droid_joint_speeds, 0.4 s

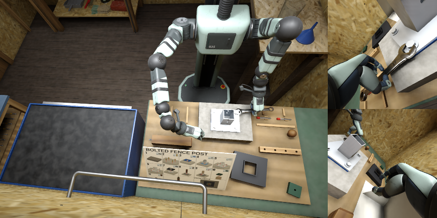R joints 106 24 46 53 -12 -57 -79, 637 -93 191, 6 33 -94, 15 93 34, 15, tips 13 20 105, 13 59 106, 6 37 62, -8 34 56. L joints 140 0 5 135 15 31 16, 440 218 85, 1 3 -100, -98 -18 -2, 7, tips 14 -25 91, 15 -51 92, 6 -38 53, -9 -35 47. Torso joints 707. Base. Camera 889 -161 1136, -38 -12 -92, -10 99 -9

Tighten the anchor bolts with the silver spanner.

[0.00, 0.00, 0.00, 0.00, 0.00, 0.00, 0.00, 0.81, 0.000, 0.000, 0.000, 0.000, 0.000, 0.000, 0.000, 0.000, 0.000, 0.000, 0.000, 0.000, 0.00, 0.05, -0.01, -0.04, -0.08, -0.01, -0.18, 1.00, 0.004, -0.017, -0.007, 0.001, 0.012, -0.008, 0.000, 0.000, 0.000, 0.000, -0.002, 0.000, 0.000, 0.000, 0.000, 0.000]
